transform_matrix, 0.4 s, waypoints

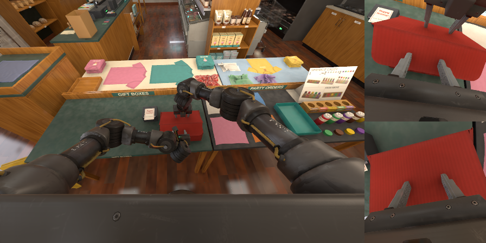R 634 0 984, 26 2 -97, 7 -100 0, 70. L 500 19 987, 82 5 -56, 6 -100 0, 60. Base. Head 0 54. Camera 123 0 1631, 58 0 -81, 0 -100 0
right matrix: 0.964 0.070 0.257 0.634 0.067 -0.998 0.022 0.000 0.258 -0.004 -0.966 0.984; gripper: 0.070
left matrix: 0.563 0.065 0.824 0.500 0.035 -0.998 0.054 0.019 0.826 -0.002 -0.564 0.987; gripper: 0.060
base: 0.000 0.000 0.000
head: -0.001 0.950

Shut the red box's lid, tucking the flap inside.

right matrix: 0.964 0.071 0.256 0.634 0.067 -0.997 0.022 0.000 0.257 -0.004 -0.966 0.984
left matrix: 0.568 0.064 0.820 0.497 0.034 -0.998 0.054 0.019 0.822 -0.002 -0.569 0.990
head: -0.002 0.949
